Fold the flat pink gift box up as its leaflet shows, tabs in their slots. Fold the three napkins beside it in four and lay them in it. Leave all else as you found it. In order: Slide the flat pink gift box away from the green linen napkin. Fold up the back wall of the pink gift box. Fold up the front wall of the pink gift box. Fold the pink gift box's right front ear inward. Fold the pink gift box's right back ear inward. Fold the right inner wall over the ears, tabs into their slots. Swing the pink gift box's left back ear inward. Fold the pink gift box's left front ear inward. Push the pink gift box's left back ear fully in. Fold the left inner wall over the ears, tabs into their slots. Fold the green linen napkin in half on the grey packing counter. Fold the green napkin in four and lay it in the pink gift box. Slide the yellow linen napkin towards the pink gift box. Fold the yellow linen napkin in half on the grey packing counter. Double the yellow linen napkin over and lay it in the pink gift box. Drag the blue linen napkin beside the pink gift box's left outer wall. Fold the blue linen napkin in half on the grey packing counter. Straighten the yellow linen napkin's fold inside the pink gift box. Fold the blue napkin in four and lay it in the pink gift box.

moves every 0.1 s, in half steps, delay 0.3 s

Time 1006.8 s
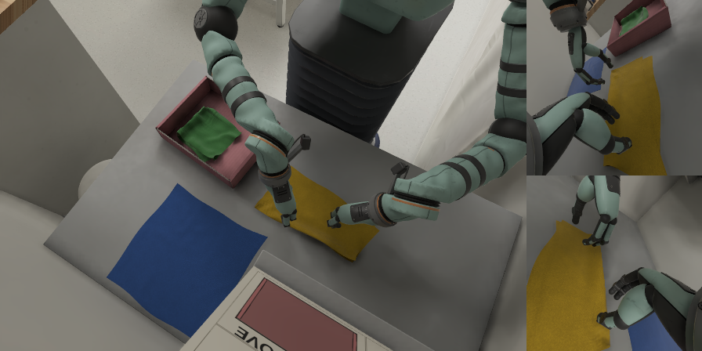C568 R510684300497599511530512405034t513516605i518563605m503563605e474633384 L545684294511599501599489500035t513484605i518437605m504437606e625650327

R520500492493474496500 L489500526500528504500e488504501
R520500490493476496500 L487500527500528504500
R519502489495478497500 L486502524502526505500
R520502492495478497500 L485502522502524505500
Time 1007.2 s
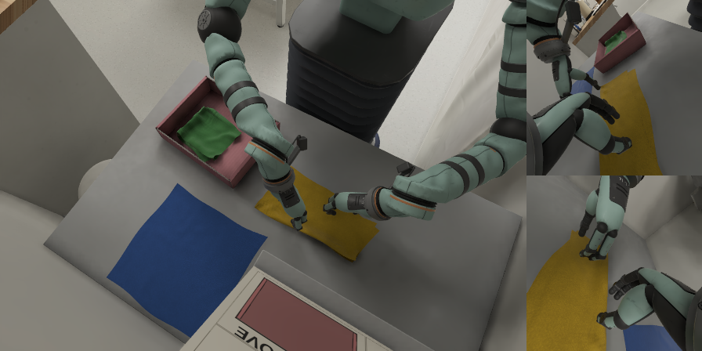C568 R515685298498600506549507413034t513516605i518563605m503563605e477632382 L543685299506600499597494478035t513484605i518437605m504437606e624650328

R520502492495478497500 L482502518502522505500
R520504492495482497500 L480506517500520504500
R518510491496488498500 L480510517501518503500
R517514493498492499500 L480512517501514503500
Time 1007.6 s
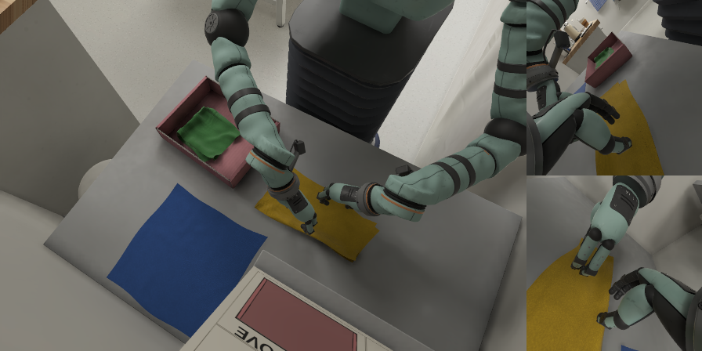C568 R519686295499600502563502423034t513516605i518563605m503563605e482631379 L539686304502600499591498460035t513484605i518437605m504437606e621650327

R519516494498492499500 L480516517501512503500
R513512495498494499500e520488486 L486512511500508500500
L493502505500504500500
hold
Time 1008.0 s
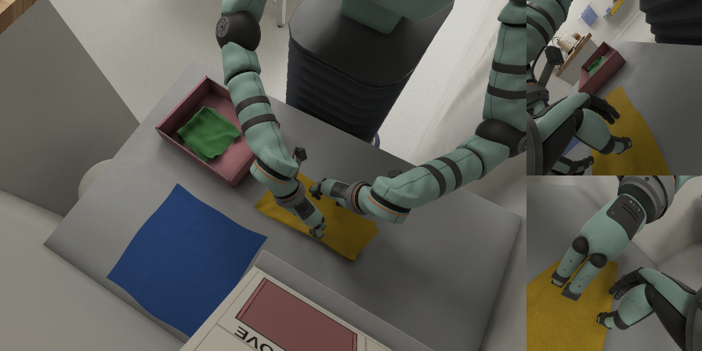C568 R523690292500600500569500428034t513516605i518563605m503563605e488630376 L535690307500600500586500449035t513484605i518437605m504437606e617651327

hold
R500496504
L501498503
hold
L501498503
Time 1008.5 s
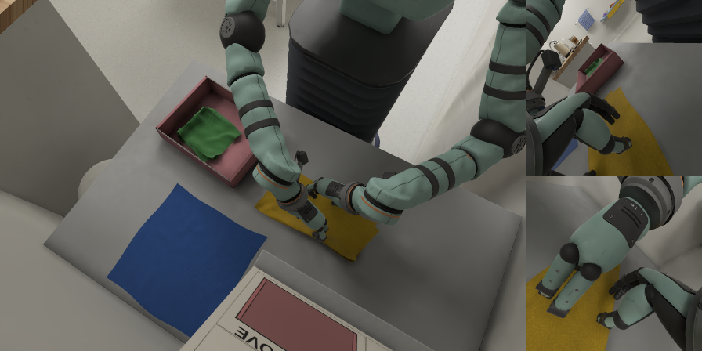C568 R524690292500600500570500429034t513516605i518563605m503563605e488629375 L534690308500600500585500448035t513484605i518437605m504437606e616652327

R500494504 L501498503
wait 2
R499498502 L500498500i500499500
R497504501t500498500i500502500m500502500 L504504497t500502500i500498500m500498500
R496512500 L506512496
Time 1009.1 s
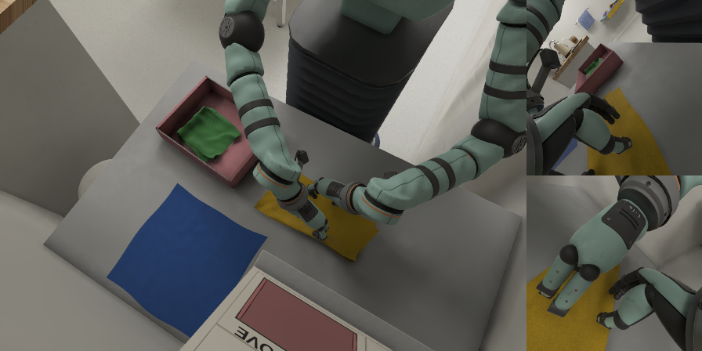C568 R524690292500600500570500429034t513516605i518563605m503563605e488629376 L534691308500600500585500448035t513484605i518437605m504437606e616652327

R497514501e512494493 L504514500t500501500
R498512504e508492493 L502512501
R498510504e510494494 L499512502
R498508504e512496495 L498510504
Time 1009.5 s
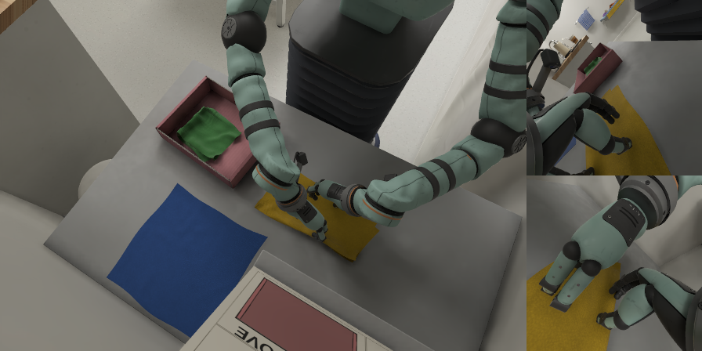C568 R523693291500600500570500429037t513515605i518564605m503564605e490629375 L535693307500600500585500448038t513486605i518436605m503435606e616652328

R501506503e510496494 L500508504
R501504503e507496495 L501506503
R500502504e506498496
Re503500499
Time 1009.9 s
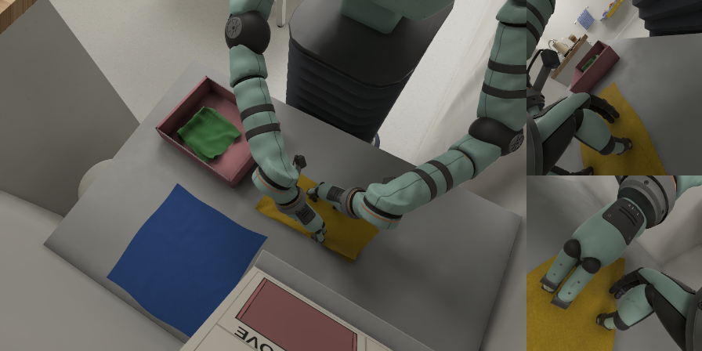C568 R523695291500600500570500429038t513514605i518565605m503565605e492628374 L535696307500600500585500448038t513486605i518435605m504435605e616653329

hold
Rm500500501
hold
Rt501504499i500498499 Lt501496500i500502500m500501500
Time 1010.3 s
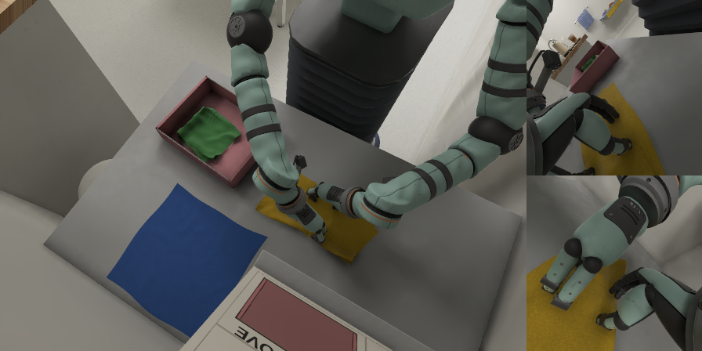C568 R523696291500600500570500429038t512514605i518565605m503564605e492627373 L535696307500600500585500448038t512486605i518436605m503435605e615653329

Rt501512498i500493499m500497499 Lt501489498i500507499m500504499
Rt502518496i500489498m500495499 Lt502482496i500511498m500506499
Rt501517496i500489498m500494499 Lt502481496i500512498m500506499
Rt501513496i500491498m500494499 Lt501486496i500510498m500506499
Rt500505499i500495500 Lt500494499i500506499
Rt500500501i500499500m500497500 Lt499499501i500503500m500503501
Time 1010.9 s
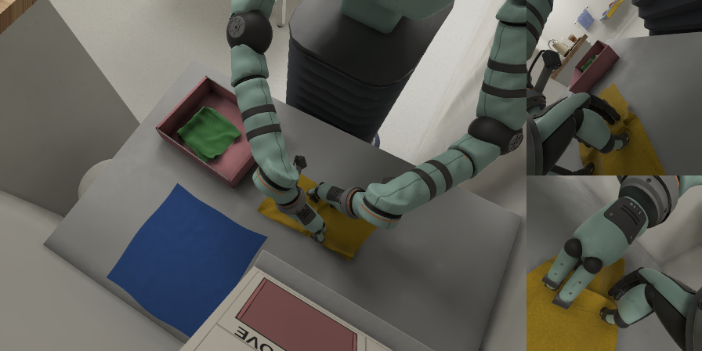C568 R523696291500600500570500429015t514529602i518555604m503560604e492627374 L535696307500600500585500448016t514471602i518445604m504441604e615653329

Ri500500501 Lt499503502i500500501m500501501
Rt500500501i500499500m500498501 Lt500501501i500500501m500501501
Rt500502500i500498500m500497500 Li500501500m500502500
Rt500505499i500496499m500497500 Lt500498500i500502500
Rt500508497i500494498m500496499 Lt500493498i500505499m500504500
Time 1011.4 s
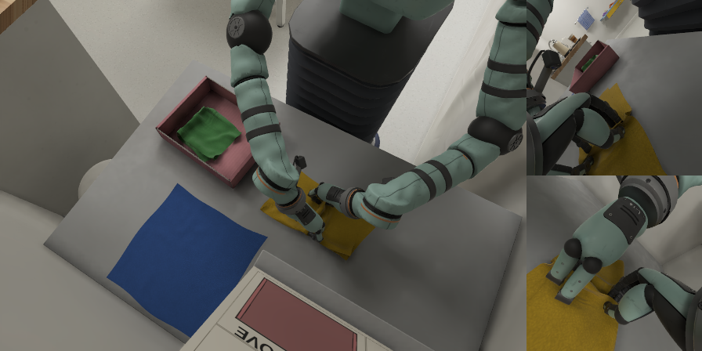C568 R523696292500600500570500429007t514533601i518551604m503555604e492627374 L535696307499600500585501448006t514467602i518450603m504446604e615653329

Rt500508497m500496499 Lt501492497i500506498
Rt501508497i499494498m500496499 Lt501491497i500507498m500504499
Lt501491497
Rt501509497i499493498m500497500 Li499507498m500503499
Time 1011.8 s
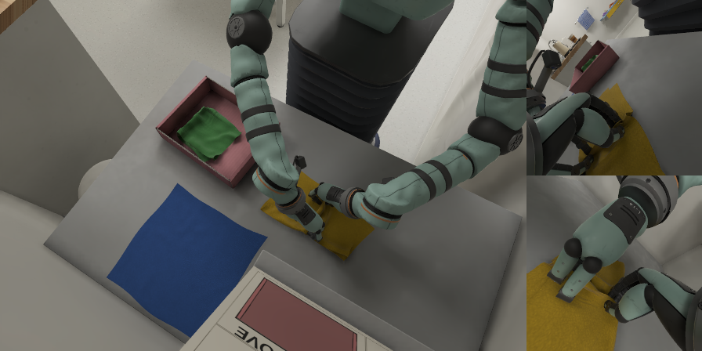C568 R523696292500600500570500429001t514536601i518548603m503552603e492627374 L535696307500600500585501448002t513465601i518452603m504449604e615653329

R499498502i500493498 Lt501491496i499508497m500503499
Rm500496500 Lm500504499
Rt501510496i500492497m500496499 Lt501490496
hold
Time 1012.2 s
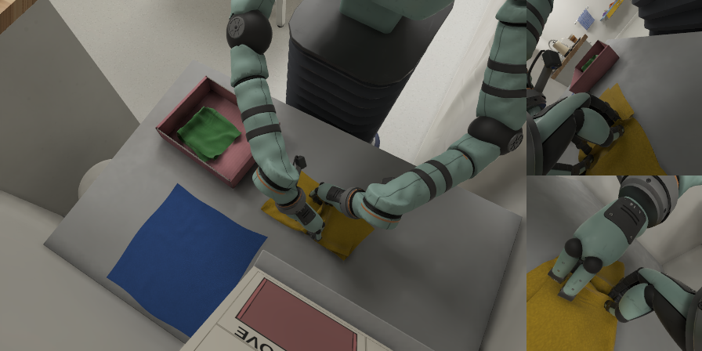C568 R523696291500600500570500429001t514536602i517548604m503551604e492627374 L535696307500600500585500448000t513464602i518452604m504451603e616653329

Rt501511496
Rm501496499 Li499509497
Ri500491497
hold
Li500509497m500503499
Rm500495498 Lt502489496
R501498503t500512495 L500502500
R499492502 L500494500i500509497m500504499
R499482502 L501486503
R501474503i499491497e477488497 L501478503i500510497
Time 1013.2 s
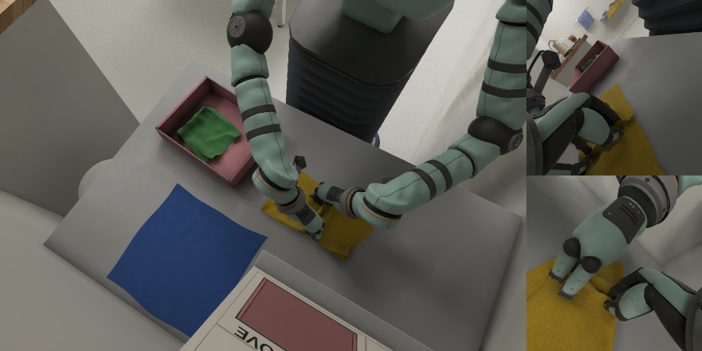C568 R523696291500600500570500429000t514536602i518548604m504550604e492627373 L535696307500600500585500448000t513464602i517452604m503452604e615653329

R500472504e475484497 L500472504t501488495i499510496
R499470506e479486498 L500470504m501504498
R499466506i499490496 L499468502t501487495i499510496
R500466504 L498466504e497494492
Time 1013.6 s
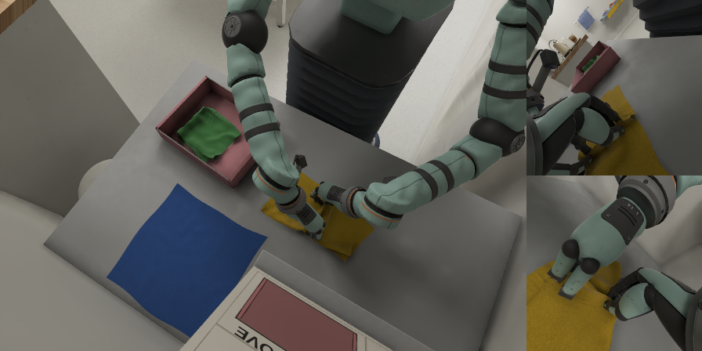C568 R523693291500600500570500429000t514536602i518548604m504549604e487625373 L535693306500600500585500448000t513465602i518453605m503452604e617652328

R498464504 L498464504
R497462505 L498464504
R497462505 L498462504
R497462505 L496460507
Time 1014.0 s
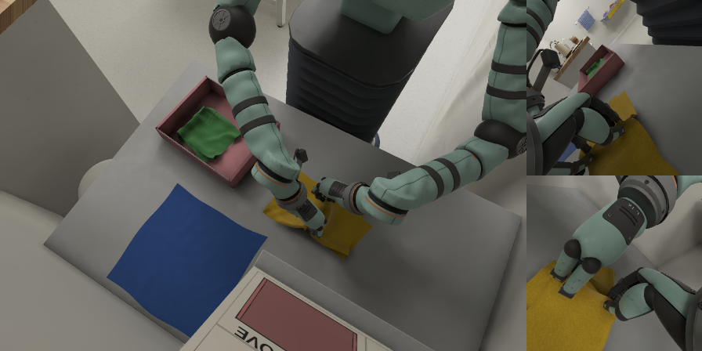C568 R523686292500600500570500429000t514536603i518547604m504549604e482622373 L535686307500600500585500448000t513465603i517452605m504453604e617650326

R498460508 L496460507
R495458511 L496460509
R494458513 L495458511
R491460513 L492460512
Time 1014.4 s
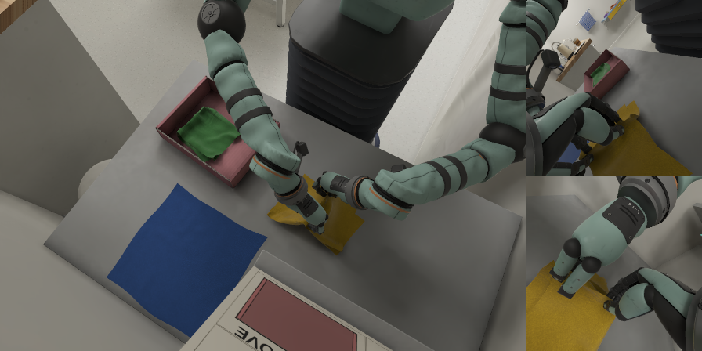C568 R523678292500600500570500429000t514536603i518547604m504549604e477619374 L534678307500600500585500448000t513464603i518452605m504453604e618647322

R491460513 L490462515e490492488
R490464515 L489466517
R489470517 L489470517
R489474519 L489472517
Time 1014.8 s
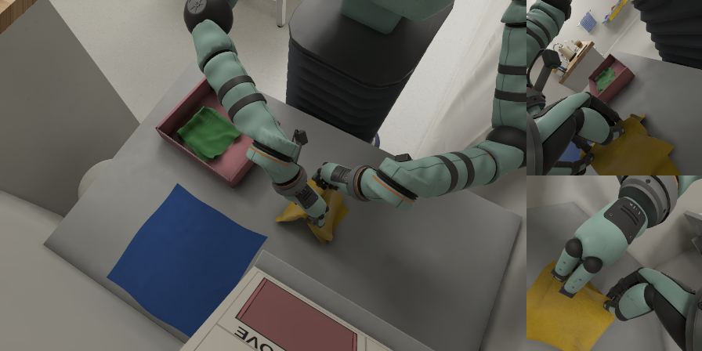C568 R521670294500600500570500429000t514536603i518547604m504549604e472615375 L533670309500600500585500448000t513464603i518452605m504453604e617644318

R488476521 L487476518
R485480522 L485480522
R484482523 L484482523
R484484523 L484486523
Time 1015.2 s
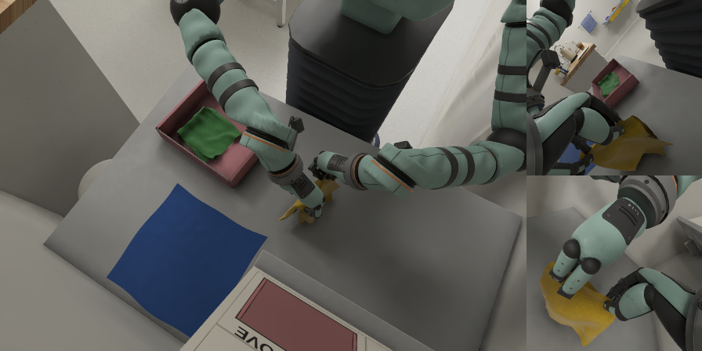C568 R519664297500600500570500429000t514536603i518547604m504549604e466612377 L531664312500600500585500448000t513464603i518452605m504453604e615642316

R484488523 L487488522
R485490522 L487488522
R489492519 L487490518
R494494513 L492494512
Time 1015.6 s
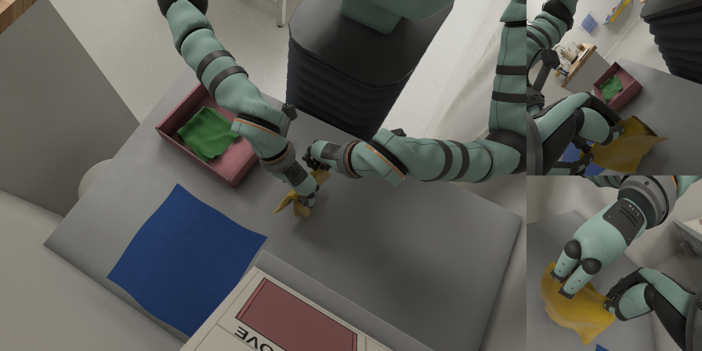C568 R515660302500600500570500429000t514536603i518547604m504549604e461611381 L527661317500600500585500448000t513464603i518452605m504453604e612642315

hold
hold
hold
hold
